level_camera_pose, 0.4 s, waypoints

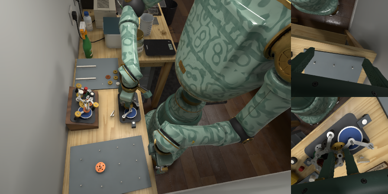R -2 657 390, -1 100 -1, -26 -1 -96, 22. L 120 639 148, 0 100 -1, 14 -1 -99, 110. Base. Camera 731, 10 84 54, 99 -12 0
R499664347499600499474499404022 L530660287500600499514499401110 B500500500

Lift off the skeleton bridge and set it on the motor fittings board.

R500665347499600499474499404000
